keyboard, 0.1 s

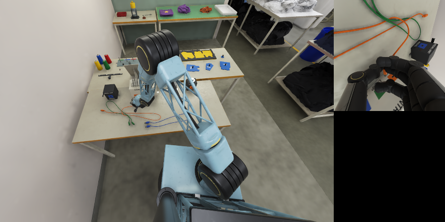R -290 846 617, -54 74 41, -71 -66 26, 2, tips 0 -26 180, 30 -18 147, 0 -1 168, -30 -22 139. Base. Camera 932, 0 85 53, 100 0 0

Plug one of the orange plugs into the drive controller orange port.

> f2 w2 i1 q3 j5 x2
